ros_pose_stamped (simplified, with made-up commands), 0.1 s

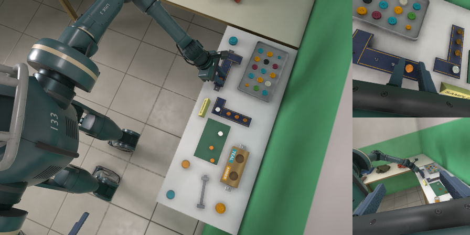R 337 -130 1173, 13 99 -8, 99 -13 -3, 110. L 471 493 854, 64 5 -77, 9 -100 1, 26. Base. Camera 448 52 1847, -8 21 -97, 92 38 0
right_pose: {position: {x: 0.3369, y: -0.1298, z: 1.1729}, orientation: {x: -0.558, y: -0.477, z: -0.504, w: 0.455}}
right_gripper: {position: 0.1100}
left_pose: {position: {x: 0.4709, y: 0.4926, z: 0.8543}, orientation: {x: -0.939, y: -0.045, z: -0.341, w: 0.013}}
left_gripper: {position: 0.0256}
base: {forward: 0.0000, left: 0.0000, turn_left: 0.000}

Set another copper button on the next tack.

right_pose: {position: {x: 0.3368, y: -0.1300, z: 1.1727}, orientation: {x: -0.558, y: -0.477, z: -0.504, w: 0.456}}
left_pose: {position: {x: 0.4774, y: 0.4642, z: 0.8679}, orientation: {x: -0.940, y: -0.020, z: -0.341, w: 0.004}}
base: {forward: 0.0001, left: 0.0000, turn_left: 0.000}
